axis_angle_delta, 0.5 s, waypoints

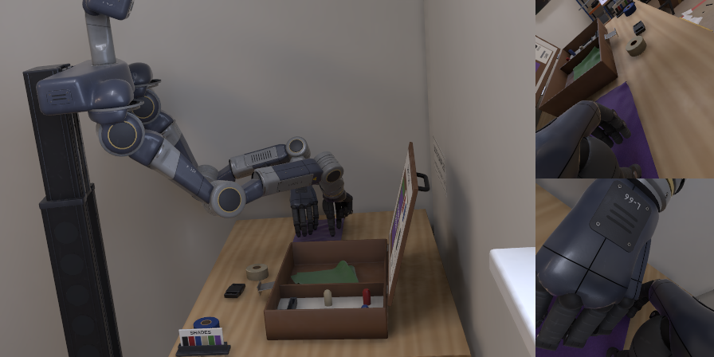R 592 72 31, 0 0 -100, 28 96 0, 48, tips 15 15 124, 24 78 125, 7 78 125, -10 40 66, -21 39 60. L 497 92 32, 0 0 -100, 7 100 0, 36, tips 15 -21 125, 21 -72 125, 4 -72 125, -13 -73 121, -27 -75 109. Base. Camera 374 -1828 696, 2 97 -25, 99 -5 -10

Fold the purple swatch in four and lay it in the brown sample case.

right position: 0.0 0.0 -1.9; rotation: 0.18 -0.62 0.76 0.5; gripper: 4.9; thumb: 0.0 0.0 0.0; index: 0.0 0.0 0.0; middle: 0.0 0.0 0.0; ring: 0.0 0.0 0.0; little: 0.0 0.0 0.0
left position: 0.0 0.0 -2.0; rotation: -0.49 0.11 0.87 0.1; thumb: 0.0 0.0 -0.1; index: 0.0 0.0 0.1; middle: 0.0 0.0 0.0; ring: 0.0 0.0 0.0; little: 0.0 0.0 0.0
base: 0.0 0.0 0.0
